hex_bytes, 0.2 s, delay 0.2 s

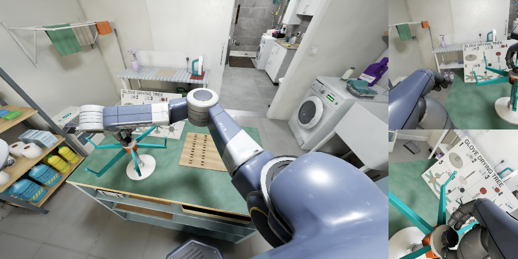R -301 430 391, 4 100 3, -20 -3 98, 38, tips 14 20 124, 23 72 125, 6 73 125, -10 41 61, -22 40 54. L -543 358 159, 43 80 42, 28 32 -90, 96, tips 15 12 123, 21 -106 124, 4 -106 125, -13 -107 122, -28 -104 102. Base. Camera 1527, 0 69 73, 100 0 0

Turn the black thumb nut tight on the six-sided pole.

7F77F98017BF8123989A68008008008008008008008008008008008008017F980F8057FF802800800800000800800800800800800800800800800800800800800800800800800
